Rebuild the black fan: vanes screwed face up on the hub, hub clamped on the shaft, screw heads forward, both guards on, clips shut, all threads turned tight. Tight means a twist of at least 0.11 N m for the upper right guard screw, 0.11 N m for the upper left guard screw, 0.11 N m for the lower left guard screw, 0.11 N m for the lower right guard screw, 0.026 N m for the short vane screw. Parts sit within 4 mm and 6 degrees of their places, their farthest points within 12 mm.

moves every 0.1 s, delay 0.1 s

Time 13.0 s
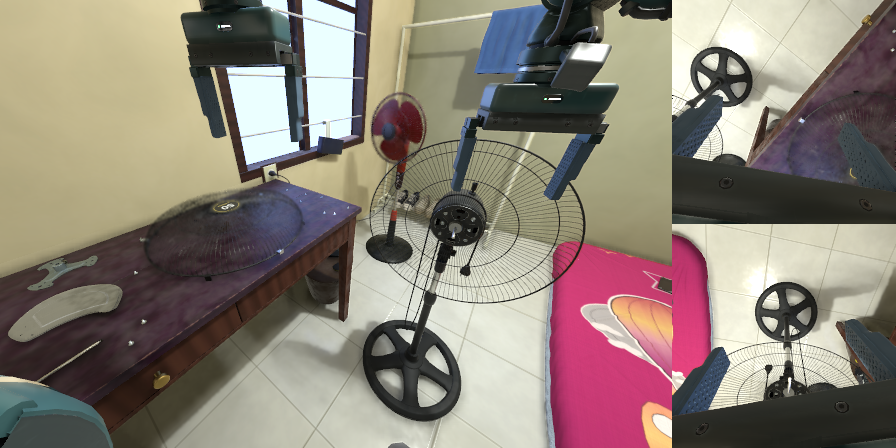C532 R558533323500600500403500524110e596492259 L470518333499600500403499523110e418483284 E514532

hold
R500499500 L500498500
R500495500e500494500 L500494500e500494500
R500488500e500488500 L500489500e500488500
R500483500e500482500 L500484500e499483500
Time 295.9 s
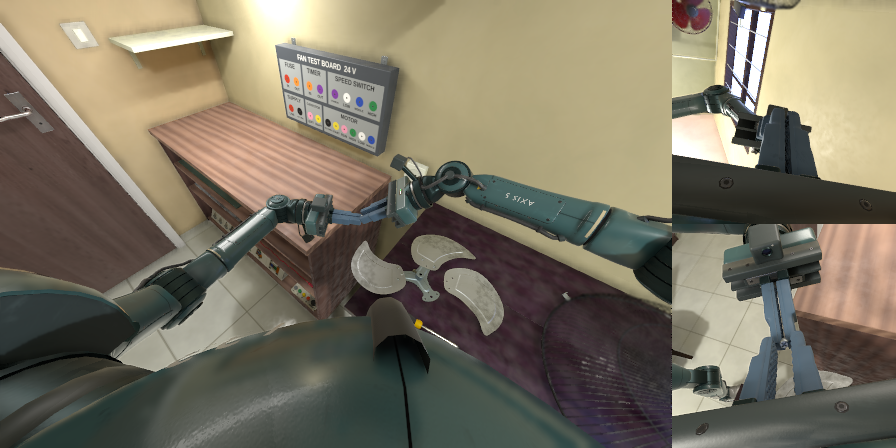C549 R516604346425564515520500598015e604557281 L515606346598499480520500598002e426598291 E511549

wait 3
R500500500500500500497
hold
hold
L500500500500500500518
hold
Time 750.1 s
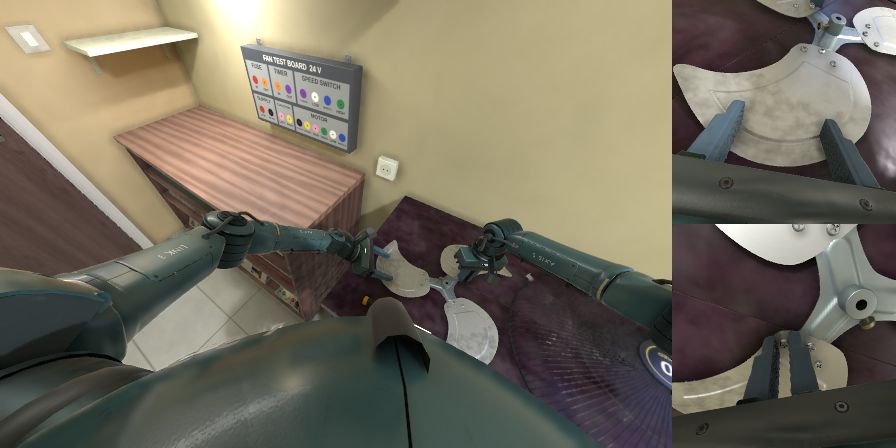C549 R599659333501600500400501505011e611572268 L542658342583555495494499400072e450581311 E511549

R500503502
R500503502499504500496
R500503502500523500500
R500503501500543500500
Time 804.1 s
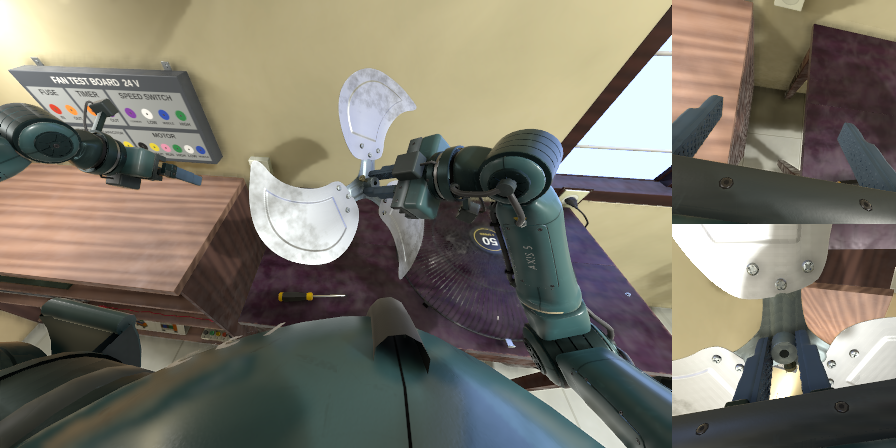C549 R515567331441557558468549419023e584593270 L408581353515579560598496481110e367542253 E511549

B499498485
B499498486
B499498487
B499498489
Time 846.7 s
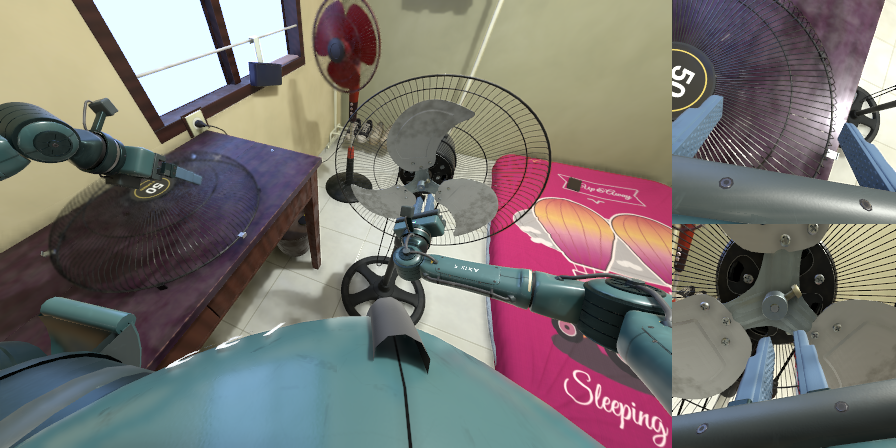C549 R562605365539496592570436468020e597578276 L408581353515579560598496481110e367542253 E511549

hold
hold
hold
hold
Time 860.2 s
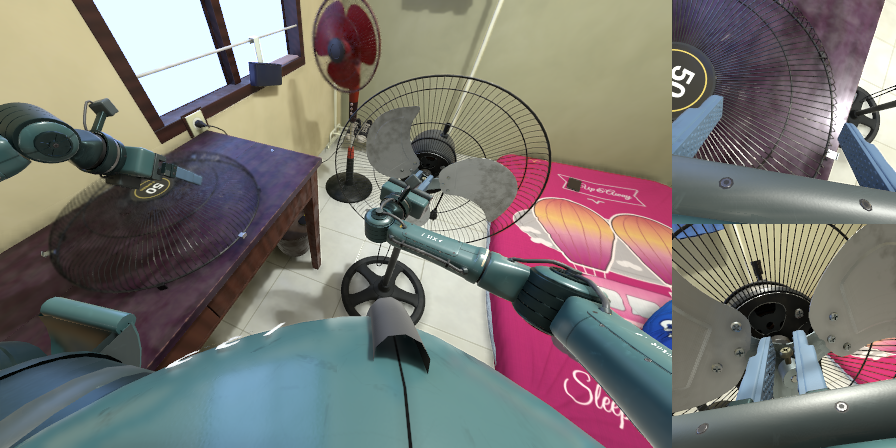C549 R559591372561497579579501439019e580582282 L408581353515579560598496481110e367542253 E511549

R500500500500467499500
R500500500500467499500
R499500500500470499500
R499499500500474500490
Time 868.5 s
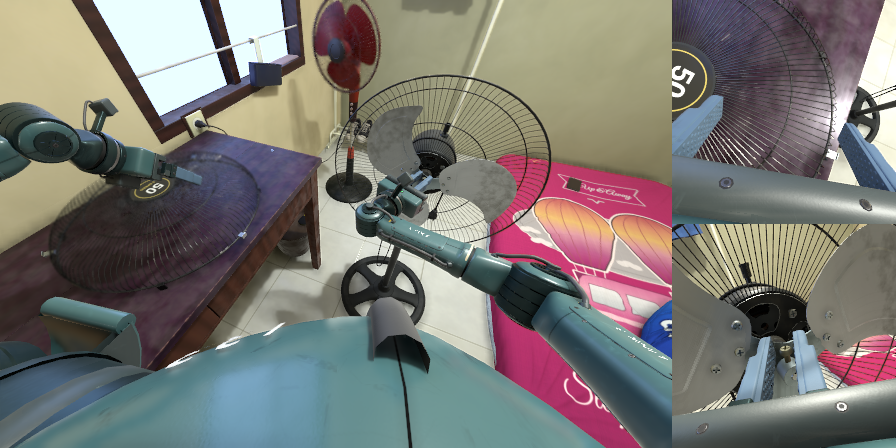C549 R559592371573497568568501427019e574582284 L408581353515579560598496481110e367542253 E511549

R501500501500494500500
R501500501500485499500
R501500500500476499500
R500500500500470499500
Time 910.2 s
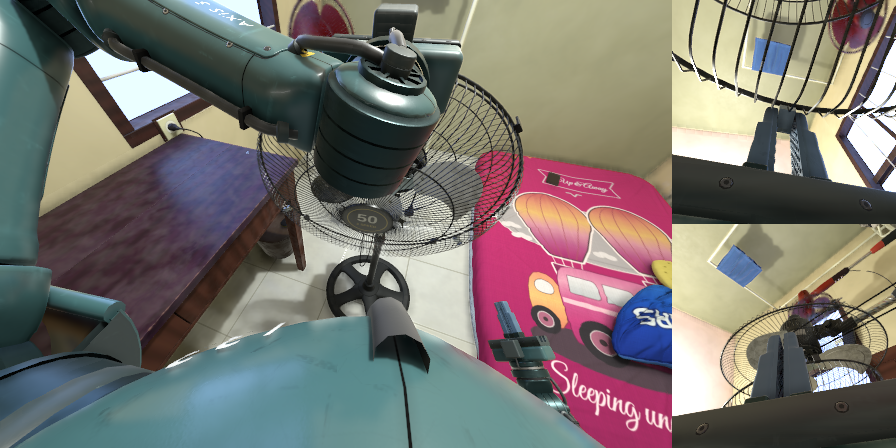C549 R608645309493481598452587514002e596602205 L519518334524498597403500524014e438502314 E511549

L530530503e536514505
L525525503e529513503
L519519502e522510501
L511510501
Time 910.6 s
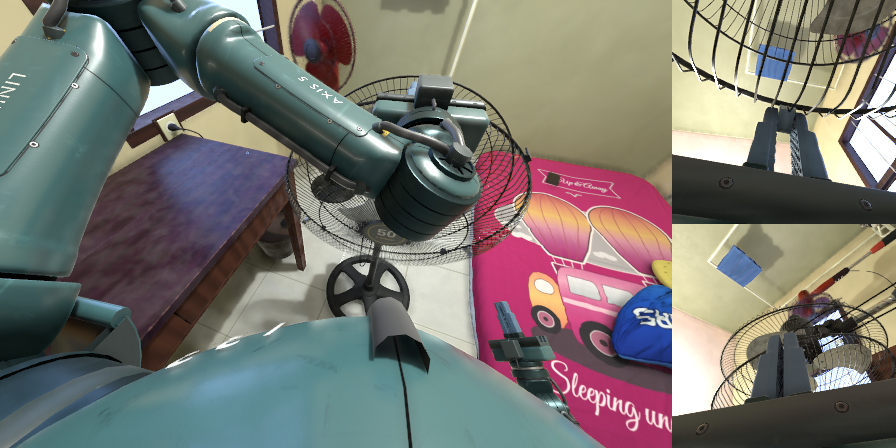C549 R607646309493480598452587514002e596602205 L530530336525498597403501525014e453508316 E511549

hold
hold
L499498499501500500500
hold
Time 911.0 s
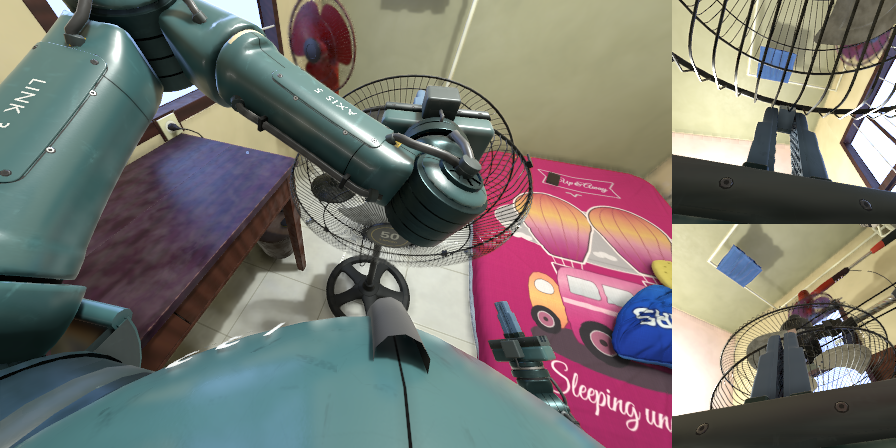C549 R608645309493480598452587514002e596602205 L532532336525498597403500525014e456509316 E511549

hold
hold
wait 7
L501498508
L503498515
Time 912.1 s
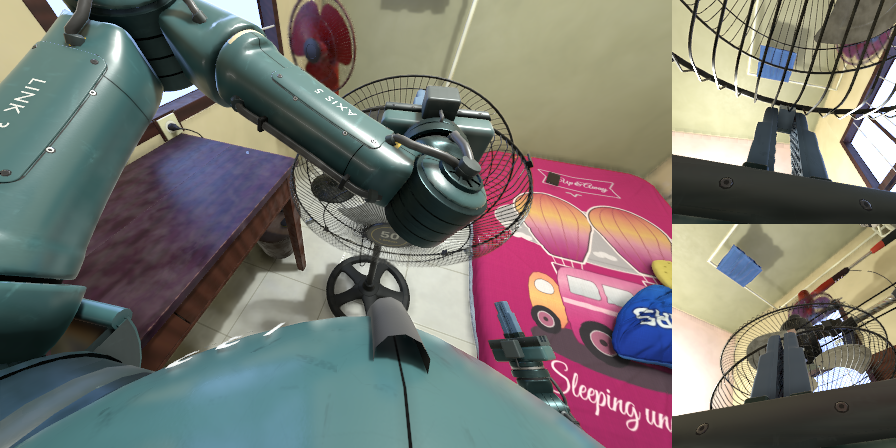C549 R608645309493480598452587514002e596602205 L532531336525497597403500525014e456509316 E511549

L504498519
L505498519
L505498519e498500500
L504498518e498499500
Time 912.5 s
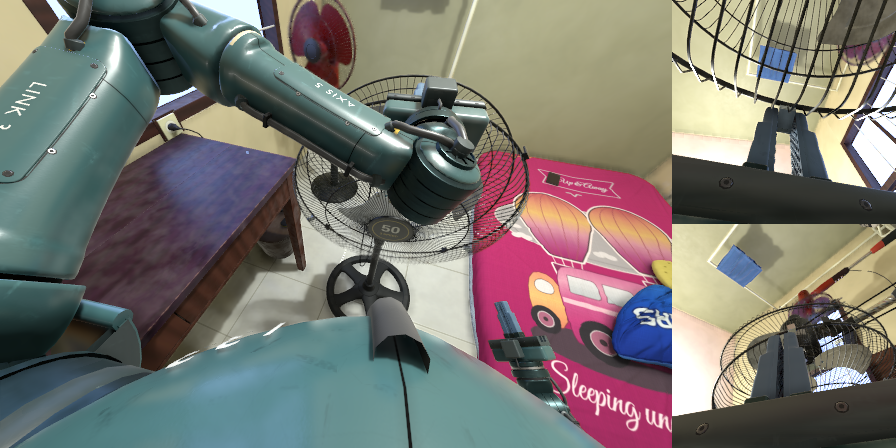C549 R607645309493480598452587514002e596602205 L533531342525497597403500525014e454510317 E511549

L504497518e498499500
L504498518
L505498518
L505498518
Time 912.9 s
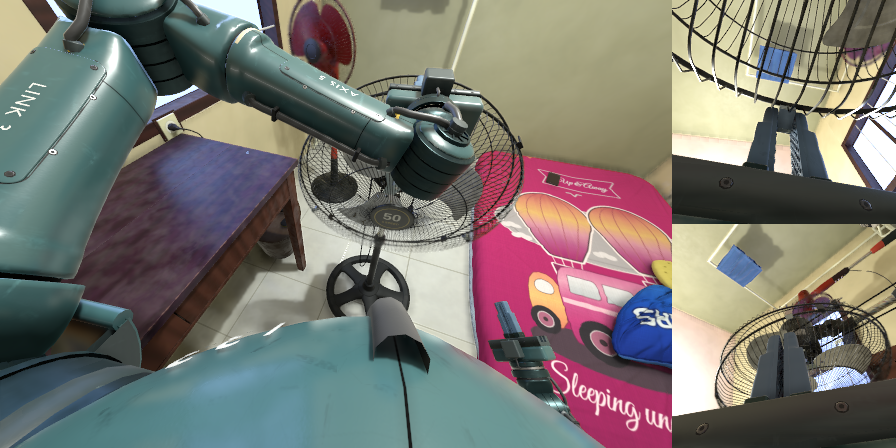C549 R608645309493480598452587514002e596602205 L536531351525497597403500525014e453511317 E511549

L504498518
L504498518
L504498518e502500500
L504498517
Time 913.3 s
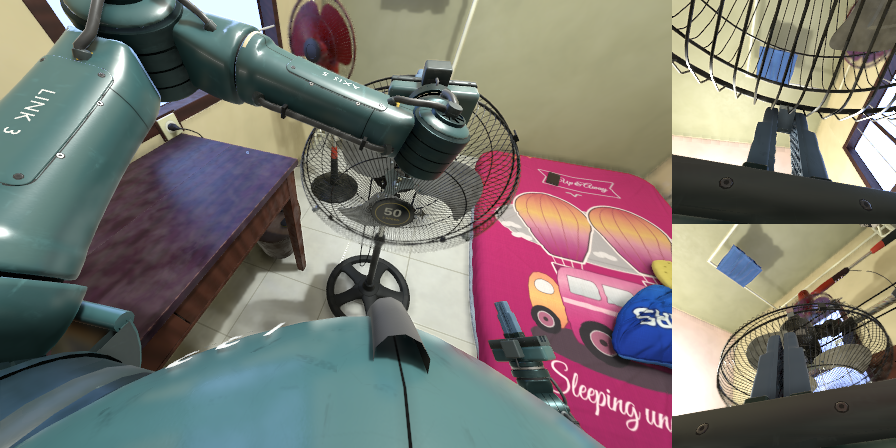C549 R608645309493480598452587514002e596602205 L538531359525498597403500525014e453513318 E511549

L503497510
hold
hold
hold
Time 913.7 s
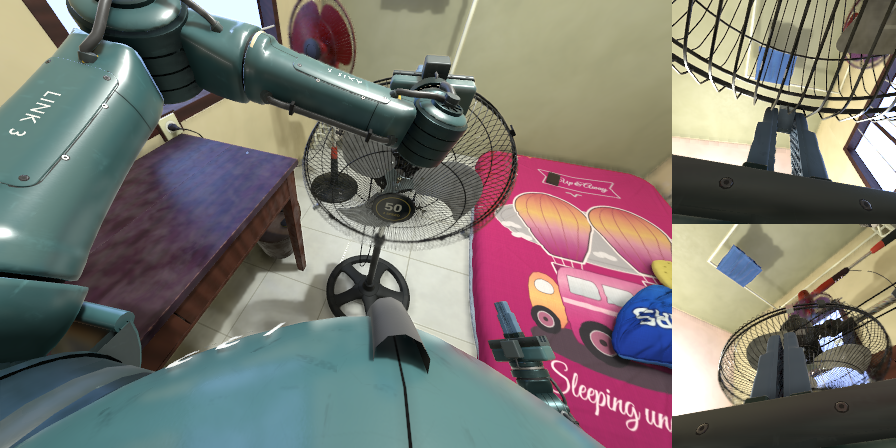C549 R607646309493480598452587514002e596602205 L539531364525498597403500525014e454513318 E511549

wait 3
L501499503
L501499507
L502499508
L502498507
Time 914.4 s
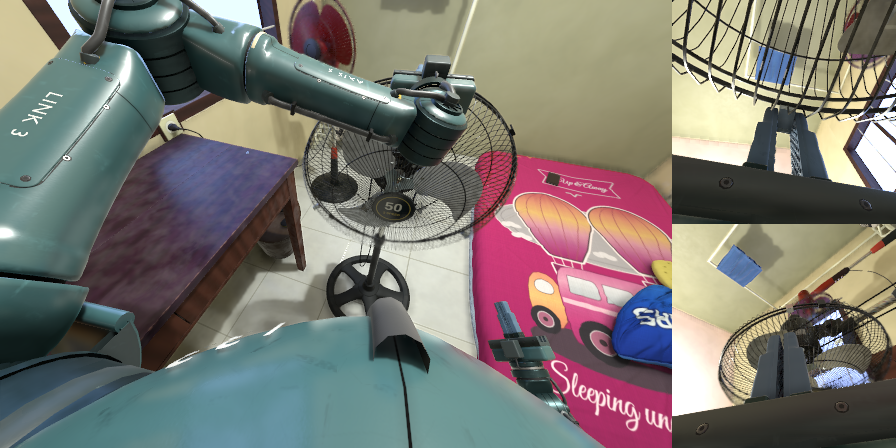C549 R607646309493480598452587514002e596602205 L539531365525498597403500525014e454513318 E511549

L501498504
hold
hold
hold
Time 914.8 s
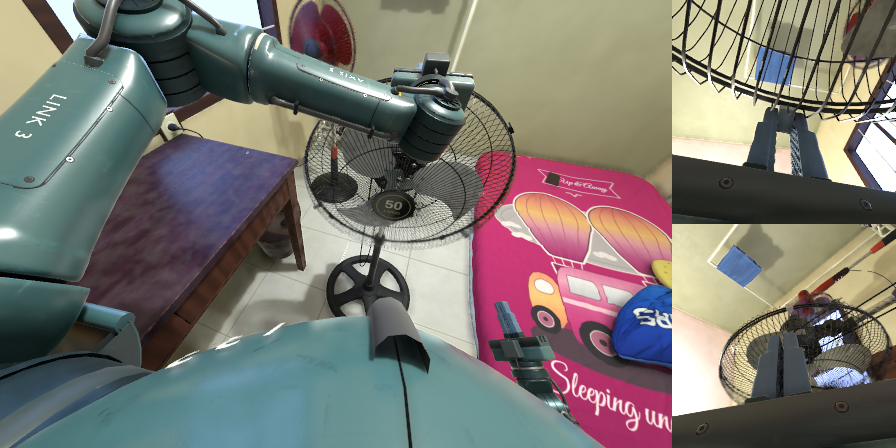C549 R607646309493480598452587514002e596602205 L540531367525498597403500525014e454514318 E511549

L500499500
L501499502
L501498504
L501498504
L501498504
L501498504
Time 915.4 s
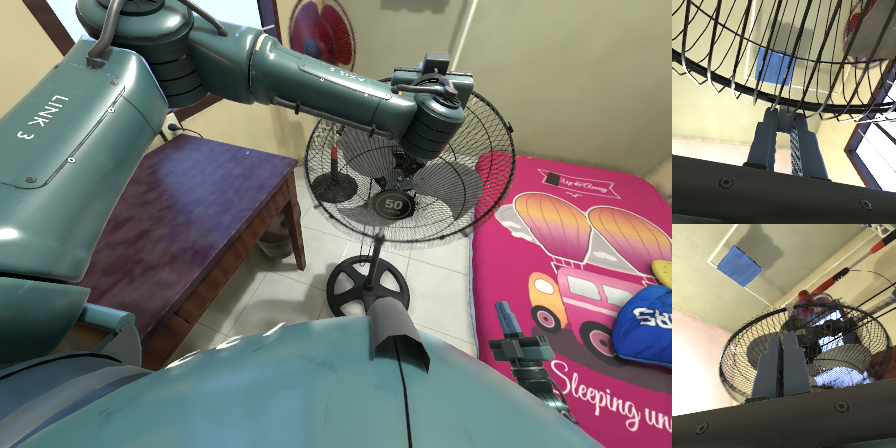C549 R607646309493480598452587514002e596602205 L540531369525498597403500525014e454514319 E511549

L501498503
L499499498
hold
hold
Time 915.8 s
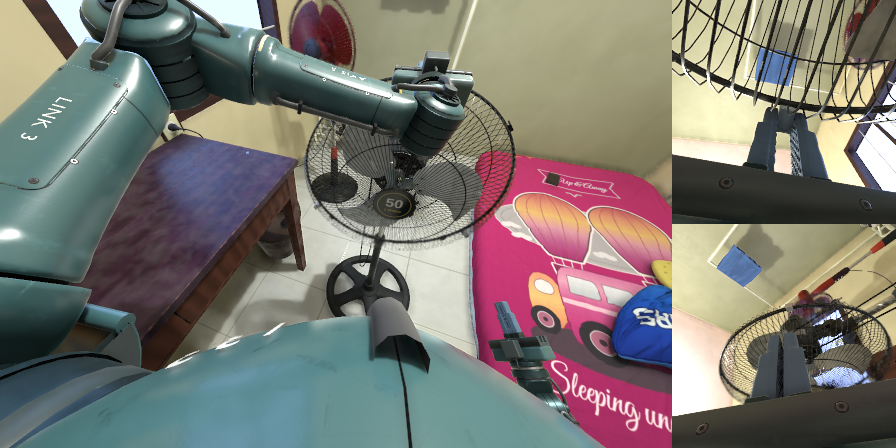C549 R607646309493480598452587514002e596602205 L541531370525498597403500525014e454515319 E511549

hold
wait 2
L499499499500500500511
hold
hold
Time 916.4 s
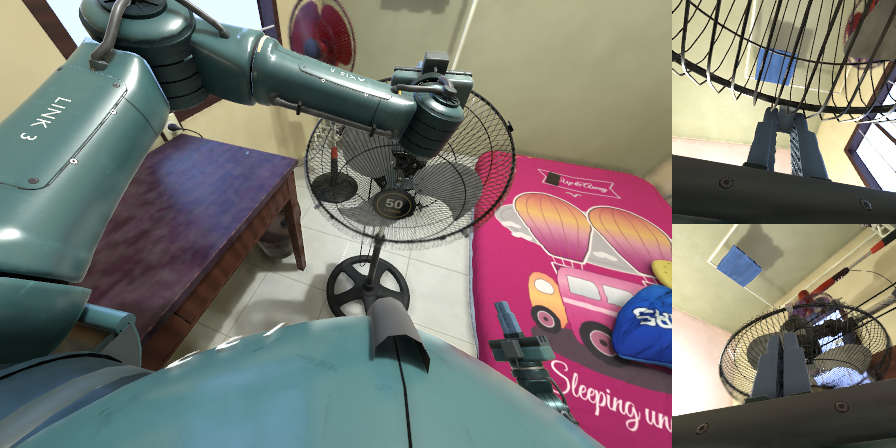C549 R607646309493480598452587514002e596602205 L540531370525497597403500525016e454515319 E511549

hold
hold
hold
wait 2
L501501500
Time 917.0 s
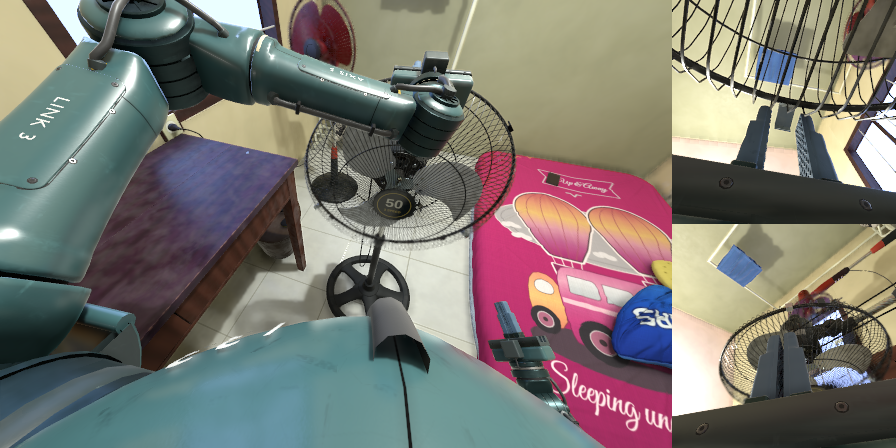C549 R608646309493480598452587514002e596602205 L540531370525497597403500525025e454515319 E511549

hold
hold
hold
L498501492
L496501485
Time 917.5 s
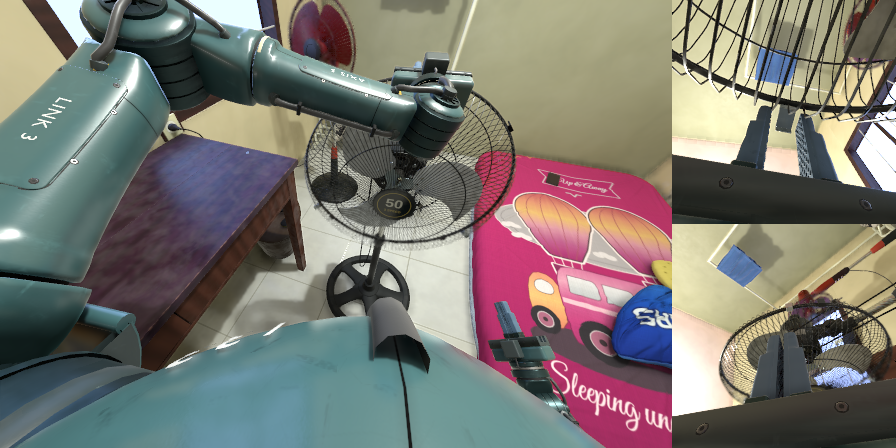C549 R608646309493480598452587514002e596602205 L541531370525497597403500525025e454515319 E511549

L495500484497500501500
L497499488493500502500
L498499493489500503500e497491497
L499499496487500503500e497490497
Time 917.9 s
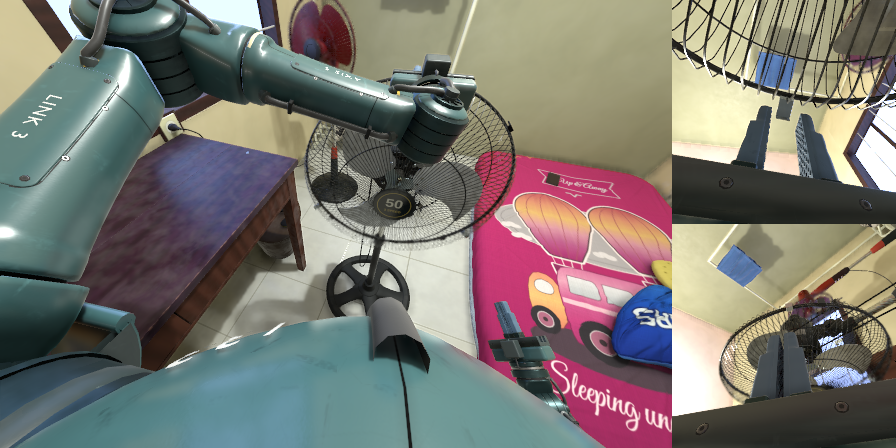C549 R608646309493480598452587514002e596602205 L539531364525500597403500525025e453514319 E511549

L499498498486500504500
L499499498485500504500
L500499498487500503500
L500499497491500502500
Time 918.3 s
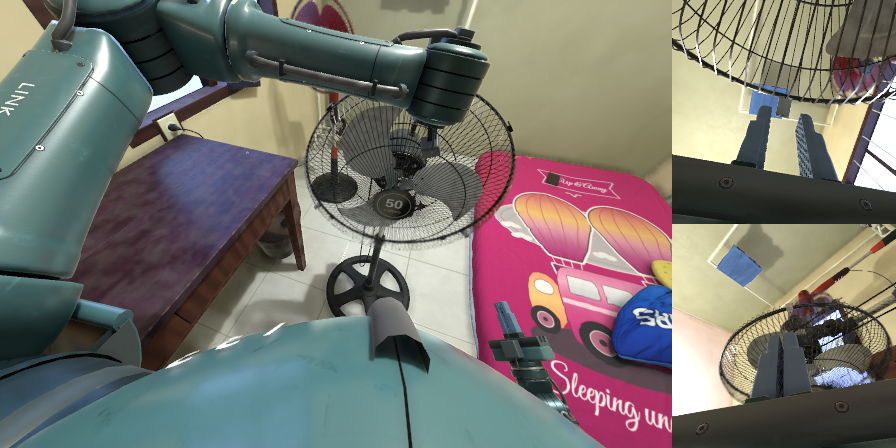C549 R608646309493480598452587514002e596602205 L538531362524523594403499525025e451510318 E511549

L500499498495500501500
hold
hold
hold
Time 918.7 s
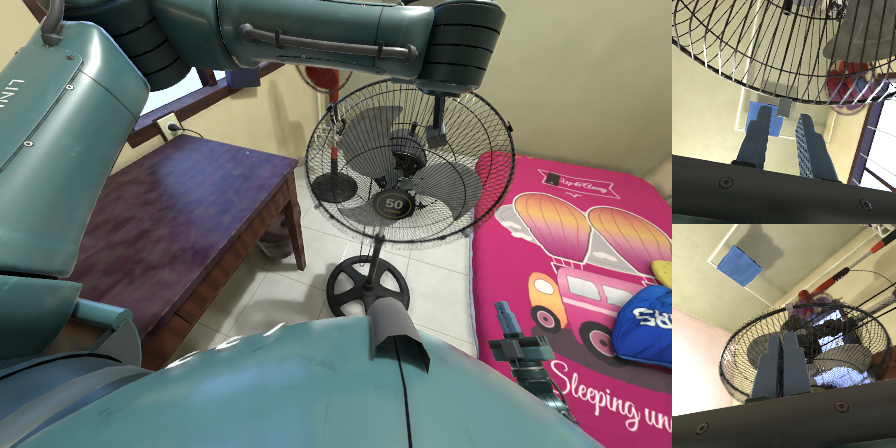C549 R608646309493480598452587514002e596602205 L538530362524531592403500525025e451510317 E511549

L500500500500500500481
hold
hold
hold
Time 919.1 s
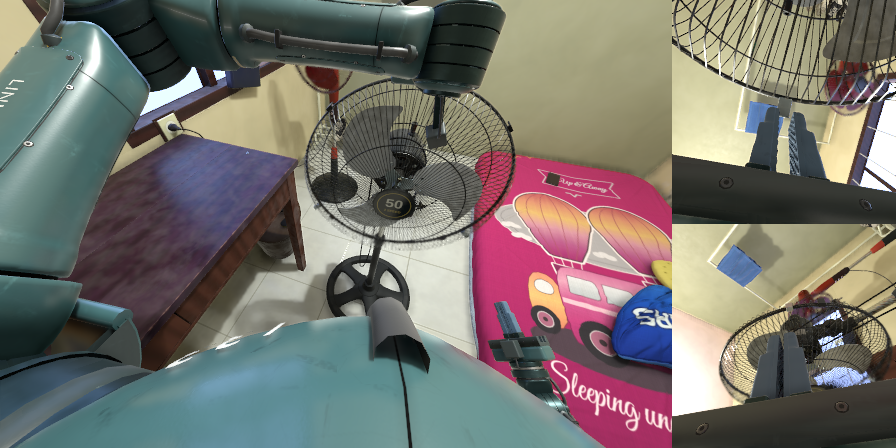C549 R608646309493480598452587514002e596602205 L538530362524531592403500525007e451510317 E511549

hold
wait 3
L502499508
L504498515
L504498515
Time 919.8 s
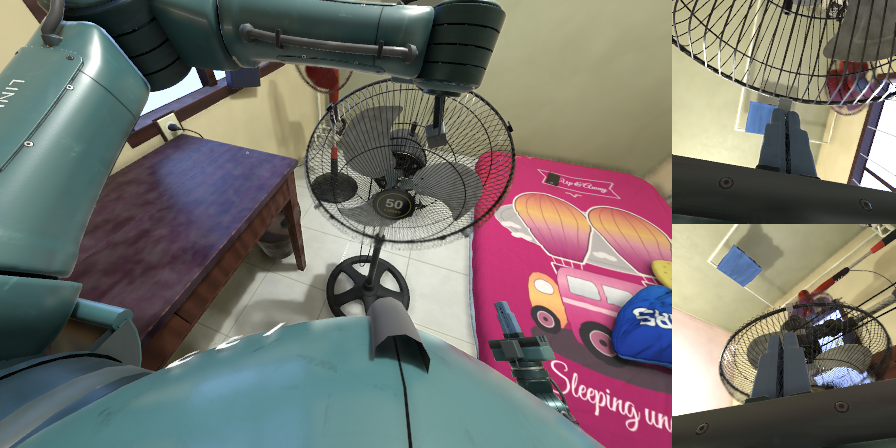C549 R608646309493480598452587514002e596602205 L539530363524531592403500525001e451510318 E511549

L503497511e503498499
L502497509
L502498510
L502500510
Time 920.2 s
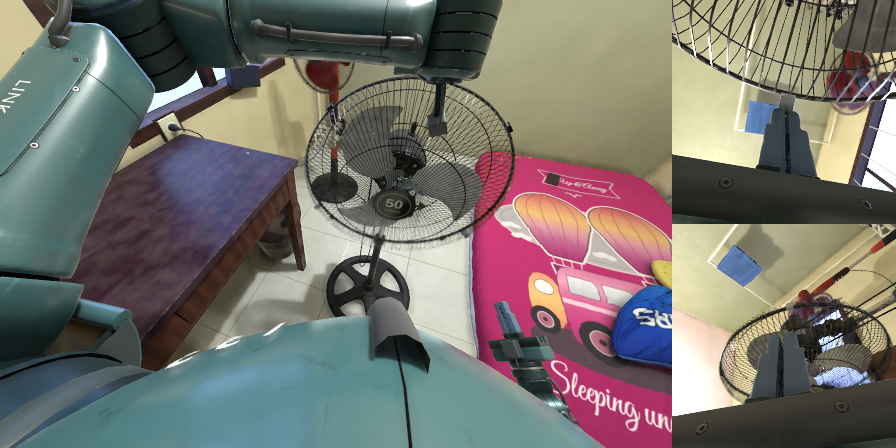C549 R608646309493480598452587514002e596602205 L540529368524531592403500525001e452510317 E511549

L502500510
L502501509
L502502509
L503504509
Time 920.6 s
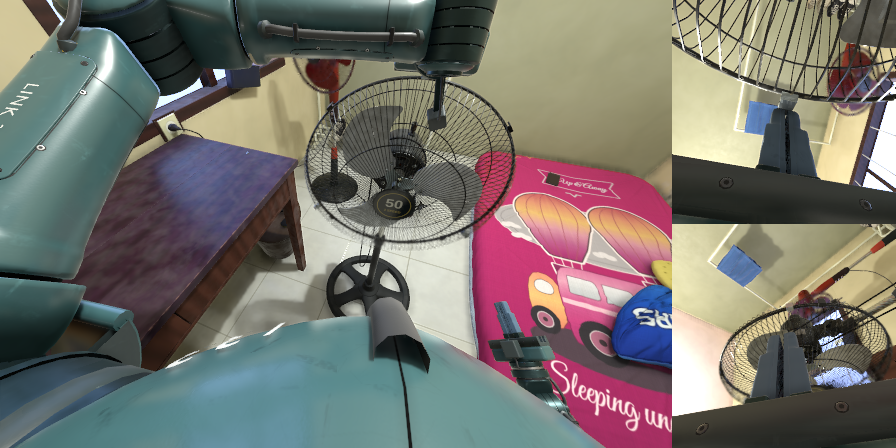C549 R608646309493480598452587514002e596602205 L541529371524532592403500525001e453511318 E511549

L503505508
L502507507
L500508506
hold
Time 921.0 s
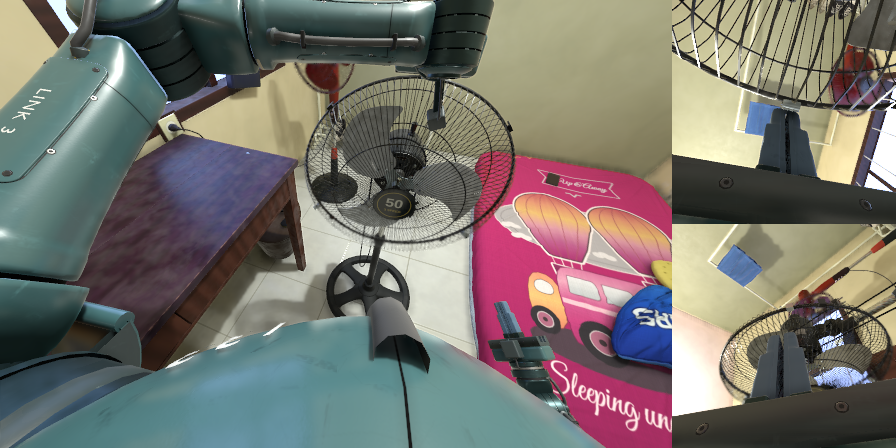C549 R608646309493480598452587514002e596602206 L542530374524531592403500525001e455512318 E511549

hold
L500507506
hold
R500501502 L500506506
R499499507 L499499504
R497497514 L498493499e498492497
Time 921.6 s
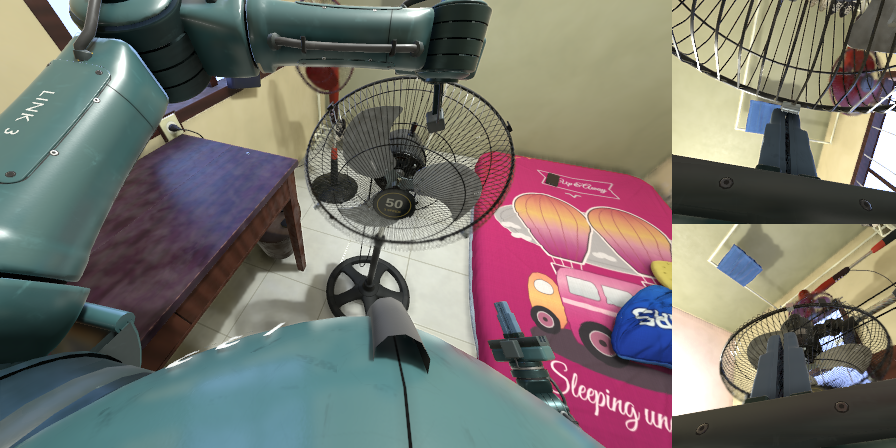C549 R608646309493480598452587514002e596603206 L542530374524530592403500525001e455513319 E511549

R495495522 L495488486e494488496
R493493526 L491490471e490487496
R493492528 L485497461500502501500
R493493528 L479508461499503503500
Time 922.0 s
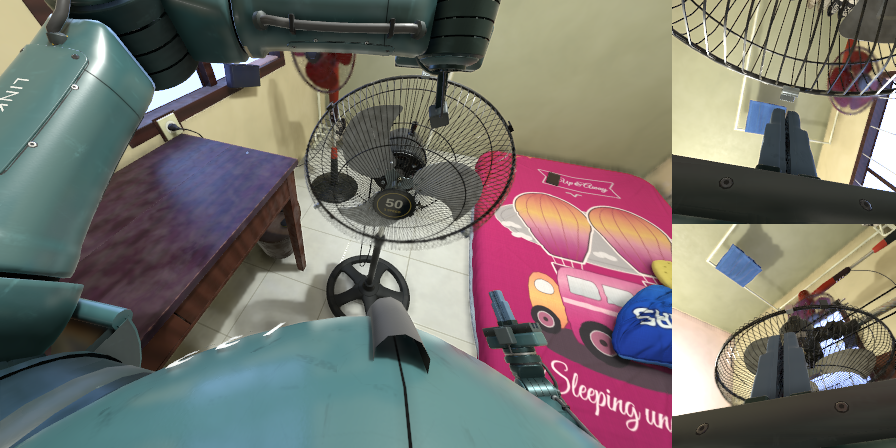C549 R606643317493480598452587514002e595604209 L540527368524531592403500525001e452508317 E511549

R493493529500501500500 L470521474498507505500
R493493529 L463532489497511507500e450510502
R493493529 L457539501498513508500e440516500
R493493528 L457541505500514507500e438523496
